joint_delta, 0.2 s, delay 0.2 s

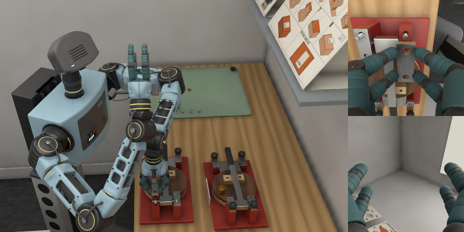R joints 65 28 -25 112 -1 29 120, 349 -69 680, -25 60 76, 29 -70 66, 99, tips 19 -58 131, 19 58 131, -19 58 131, -19 -58 131. L joints 102 0 -96 87 102 -85 109, 389 -92 159, -1 0 -100, -92 -38 0, 19, tips 19 17 130, 19 -18 131, -19 -18 130, -19 17 130. Torso joints 730. Base. Camera 806 -1008 1282, -27 73 -63, 94 35 0

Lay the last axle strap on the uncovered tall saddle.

R500500500500500500500501t500500500i500500500m500499500 L485489486491482517506485t500492497i500514495m500513495r500487495 B500500500
